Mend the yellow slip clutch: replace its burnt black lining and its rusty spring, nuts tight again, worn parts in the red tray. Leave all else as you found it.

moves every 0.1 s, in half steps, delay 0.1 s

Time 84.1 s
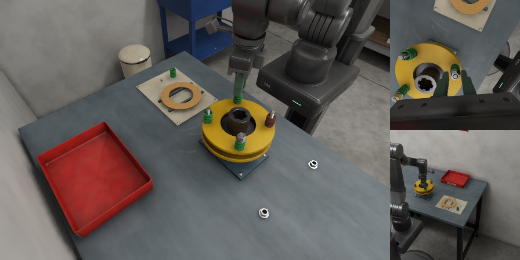C550 R531606370500600500558500581025e587487413

R500500500500616500500
R501500503500616500500
R501500503500618500500
R502498501499610502483
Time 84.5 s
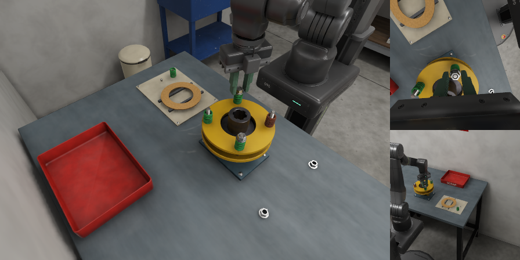C550 R531607370501600500600499508025e586487413

R502498501499568502500
R502498501500524500500
hold
R502500501500492500500
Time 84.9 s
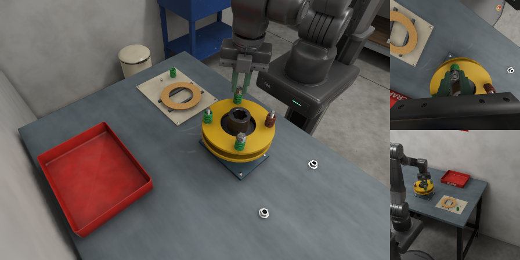C550 R531606370500600500597500477016e587487413

R502500501500452500500
R500500500500408500500
R500500500500386500500
R500500500500384500500
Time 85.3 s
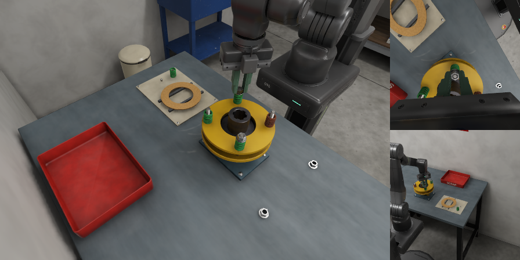C550 R531606370500600500594500533016e587487413

R500500500500384500500
R500500500500382500500
R500500500500382500500
R500500500500384500500
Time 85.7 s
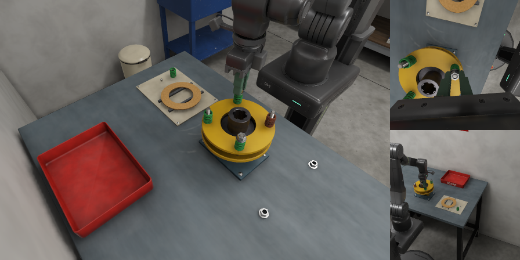C550 R531606370500600500545500589016e587487413

R500500500500384500500
R500500500500382500500
R500500500500382500500
R500500500500384500500
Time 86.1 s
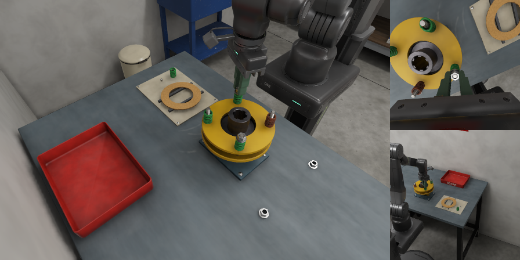C550 R531606370500600500461500592016e587487413

R498500499500384500500
R500500500500382500500
R501500498500382500500
R501500498500384500500
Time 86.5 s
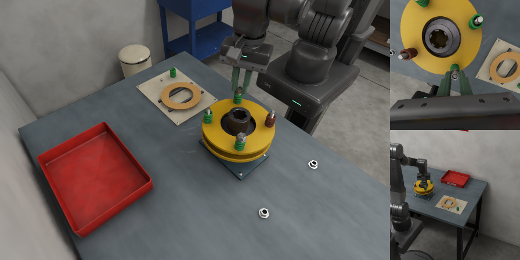C550 R531606371500600500402500518016e587487413

R501500498500384500500
R501500498500384500500
R501500498500382500500
R501500498500382500500
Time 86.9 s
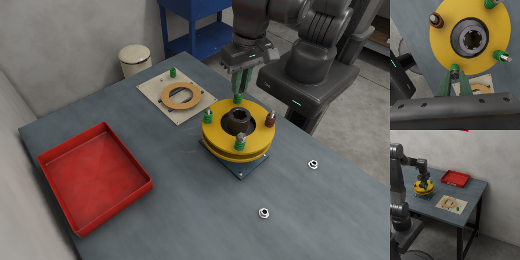C550 R531606370500600500416500446016e587487413

R501500498500384500500
R501500498500384500500
R501500498500382500500
R503500499500390500510
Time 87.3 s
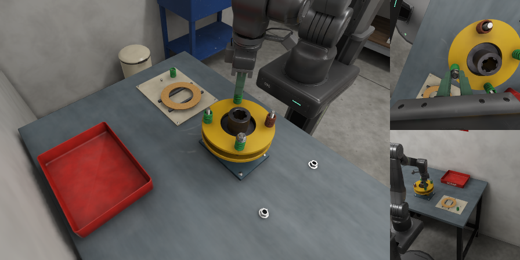C550 R531606370500600500488500401016e587487413

R503500499500432500509
R502500501500476500500
hold
R500498500500508500500
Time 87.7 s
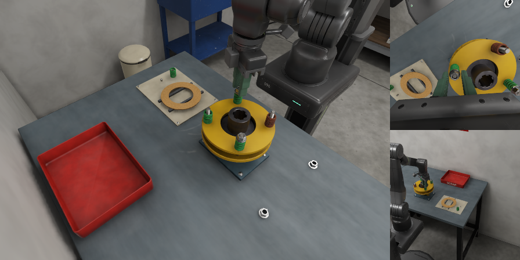C550 R531606370500600500529500404025e587487413

R500498500500550500500
R502500501500592500500
R502500501500612500500
R502500501500616500500
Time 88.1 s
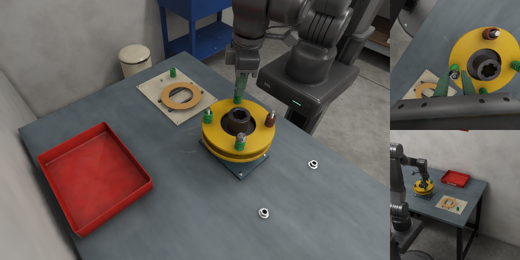C550 R531606370500600500484500401025e587487413

R499500502500618500500
R499498502500618500500
R500498500500616500500
R502500501500616500500
